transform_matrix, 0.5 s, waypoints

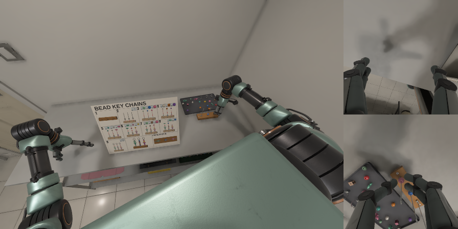R 411 -522 863, 0 0 -100, -69 73 0, 14, tips 0 -16 145, 12 15 147, -12 15 147. L 522 339 876, 0 0 -100, 0 -100 0, 126, tips 0 75 145, 12 -74 147, -12 -74 147. Base. Camera 119 -33 1486, 52 -26 -81, -44 -90 0
right matrix: -0.728 -0.685 0.002 0.411 -0.685 0.728 -0.004 -0.522 0.001 -0.005 -1.000 0.863; gripper: 0.014; thumb: 0.000 -0.016 0.145; index: 0.012 0.015 0.147; middle: -0.012 0.015 0.147
left matrix: 1.000 0.000 -0.002 0.522 0.000 -1.000 0.002 0.339 -0.002 -0.002 -1.000 0.876; gripper: 0.126; thumb: 0.000 0.075 0.145; index: 0.012 -0.074 0.147; middle: -0.012 -0.074 0.147
base: 0.000 0.000 0.000

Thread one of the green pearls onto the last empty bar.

right matrix: -0.764 -0.645 0.002 0.440 -0.645 0.764 -0.008 -0.513 0.004 -0.008 -1.000 0.932; gripper: 0.012; thumb: 0.000 -0.015 0.145; index: 0.012 0.013 0.146; middle: -0.012 0.014 0.146
left matrix: 1.000 0.000 -0.002 0.522 0.000 -1.000 0.001 0.340 -0.002 -0.001 -1.000 0.876
